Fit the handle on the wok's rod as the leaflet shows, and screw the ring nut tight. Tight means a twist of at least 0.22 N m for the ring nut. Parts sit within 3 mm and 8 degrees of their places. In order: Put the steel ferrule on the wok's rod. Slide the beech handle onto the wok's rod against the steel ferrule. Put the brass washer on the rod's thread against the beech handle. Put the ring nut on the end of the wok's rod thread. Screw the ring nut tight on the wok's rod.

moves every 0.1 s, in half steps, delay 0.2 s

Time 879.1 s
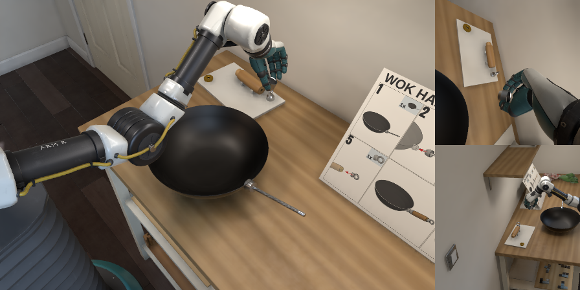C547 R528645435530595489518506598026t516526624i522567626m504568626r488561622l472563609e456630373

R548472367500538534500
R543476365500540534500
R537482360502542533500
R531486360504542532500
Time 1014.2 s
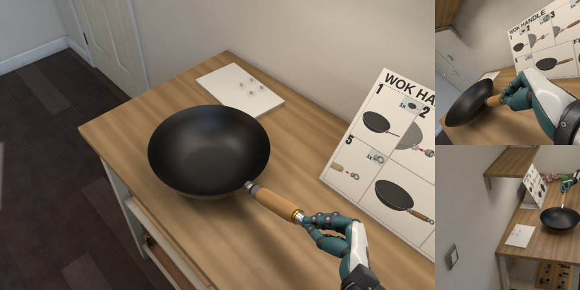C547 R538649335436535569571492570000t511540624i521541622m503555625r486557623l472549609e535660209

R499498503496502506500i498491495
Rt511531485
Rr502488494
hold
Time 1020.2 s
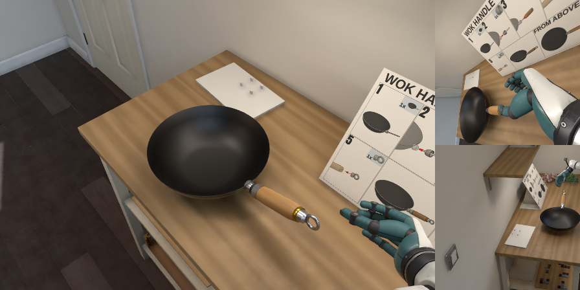C547 R556637332435530570573550546047t515516625i521577625m503578625r487579621l472580609e554634210

done
